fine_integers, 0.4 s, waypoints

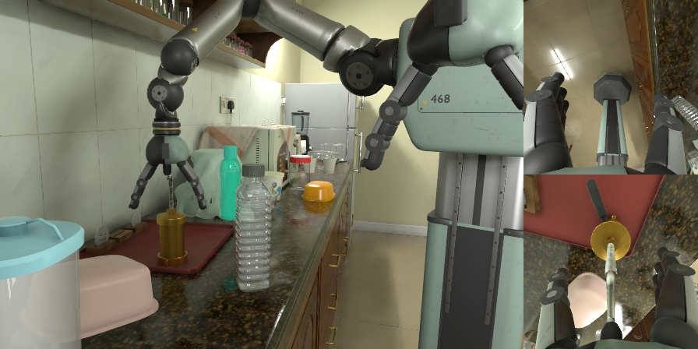R 432 -536 998, 0 0 -100, -73 68 0, 126, tips 0 -75 145, 23 74 147, 0 74 147, -23 74 147. L 586 63 1152, 0 0 -100, 0 -100 0, 126, tips 0 76 145, 23 -74 147, 0 -74 147, -23 -74 147. Base. Camera 964 137 1191, -78 -61 -16, -61 79 1
43170,-53617,99782,12523,-28789,-37,12610,0,-7537,14538,2303,7404,14685,0,7367,14679,-2303,7415,14707,58552,6301,115153,-31392,5,42,12610,0,7574,14486,2303,-7404,14655,0,-7404,14655,-2303,-7404,14655,0,0,0

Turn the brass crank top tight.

43303,-53978,99140,10010,-29770,-57,12580,0,-7523,14545,2303,7397,14691,0,7343,14695,-2303,7407,14712,58514,6354,115166,-31407,0,21,12610,0,7573,14486,2303,-7404,14655,0,-7404,14655,-2303,-7404,14655,-4,22,6
